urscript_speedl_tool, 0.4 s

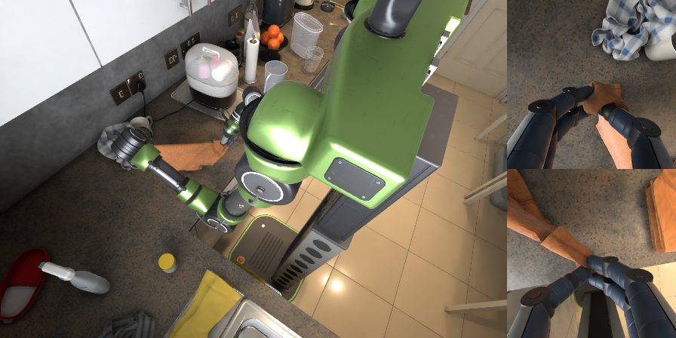R -33 834 661, -18 98 12, 62 2 78, 0, tips 0 -8 145, 12 3 146, -12 3 146. L -348 808 556, -26 95 16, 18 -12 98, 0, tips 0 8 145, 12 -5 147, -12 -4 147. Base. Camera 1903, 7 84 54, 100 -9 0

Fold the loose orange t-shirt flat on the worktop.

speedl(in_tool([0.001, -0.021, -0.096, 0.04, 0.26, 0.09]), a=5) # right
rq_move(255) # right
set_thumb([0.000, 0.000, 0.000]) # right
set_index([0.000, 0.000, 0.000]) # right
set_middle([0.000, 0.000, 0.000]) # right
speedl(in_tool([-0.026, -0.079, -0.096, -0.07, 0.13, -0.10]), a=5) # left
rq_move(255) # left
set_thumb([0.000, 0.000, 0.000]) # left
set_index([0.000, 0.000, 0.000]) # left
set_middle([0.000, 0.000, 0.000]) # left
set_base([0.000, 0.000, 0.000])
